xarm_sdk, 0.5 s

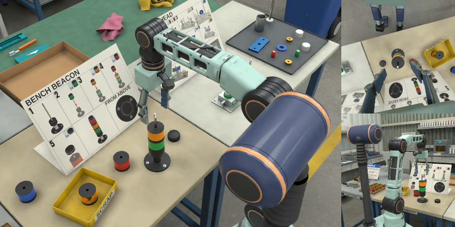R 446 128 259, 1 0 -100, -31 95 0, 80. Base. Camera -315 522 1100, 61 -36 -71, -51 -86 0
arm.set_servo_cartesian([446.3, 128.5, 259.5, -179.9, 0.6, -162.0])
arm.set_gripper_position(493)
base.move(0.0, 0.0, 0.0)

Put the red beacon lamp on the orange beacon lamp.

arm.set_servo_cartesian([478.9, 204.2, 281.7, -179.9, -0.1, -162.0])
base.move(-0.1, -0.1, 0.0)
